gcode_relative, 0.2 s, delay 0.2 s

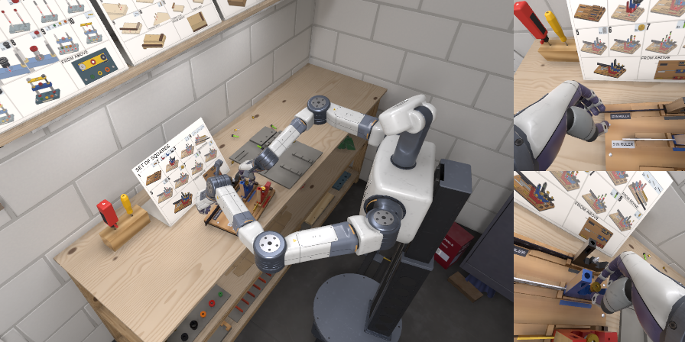R 628 -56 91, 0 1 -100, 93 -38 -1, 6, tips 13 31 123, 16 60 124, 7 44 69, -10 40 60, -21 40 55. L 690 153 148, -13 -40 -91, -94 -25 24, 18, tips 15 -31 124, 21 -64 125, 4 -63 125, -12 -64 122, -27 -66 110. Base. Camera 172 970 1253, 26 -67 -70, -93 -36 -1

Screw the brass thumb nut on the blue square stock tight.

T1 G91 G1 X-3.9 Y0.5 Z0.2 A-0.2 B0.1 C-0.9 S6.1
T1 M100 (thumb) -2.3 -4.8 1.0
T1 M100 (index) -0.6 6.0 1.5
T1 M100 (middle) 0.1 0.1 2.2
T1 M100 (ring) 0.1 -0.1 2.2
T1 M100 (little) -0.4 0.0 1.0
T2 G91 G1 X0.0 Y0.0 Z0.0 A0.0 B0.0 C0.0 S18.3
